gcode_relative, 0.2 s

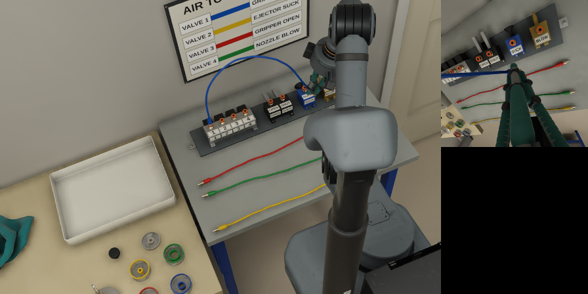R 642 -135 131, 25 18 -95, 34 -94 -9, 15. Base. Camera -339 367 1403, 57 -11 -81, -35 -93 -13

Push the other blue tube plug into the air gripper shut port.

G91 G1 X4.0 Y14.7 Z3.6 A5.2 B-4.4 C-4.5 S5.9
